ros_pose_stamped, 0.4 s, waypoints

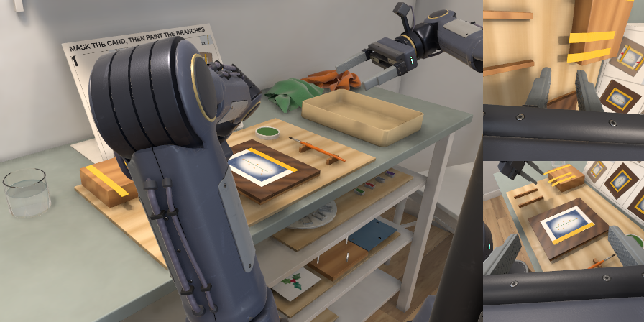R 529 -260 223, 11 91 -41, 99 -12 0, 110. L 483 147 100, 58 19 -79, 75 26 61, 30. Base. Camera -265 373 506, 81 -37 -45, -41 -91 3
right_pose: {position: {x: 0.5292, y: -0.2596, z: 0.2225}, orientation: {x: -0.629, y: -0.555, z: -0.408, w: 0.360}}
right_gripper: {position: 0.1100}
left_pose: {position: {x: 0.4834, y: 0.1472, z: 0.0998}, orientation: {x: 0.550, y: 0.770, z: 0.262, w: 0.191}}
left_gripper: {position: 0.0304}
base: {forward: 0.0000, left: 0.0000, turn_left: 0.000}

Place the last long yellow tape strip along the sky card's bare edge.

right_pose: {position: {x: 0.5292, y: -0.2593, z: 0.2225}, orientation: {x: -0.629, y: -0.555, z: -0.408, w: 0.360}}
left_pose: {position: {x: 0.4825, y: 0.2358, z: 0.0749}, orientation: {x: 0.526, y: 0.738, z: 0.344, w: 0.245}}
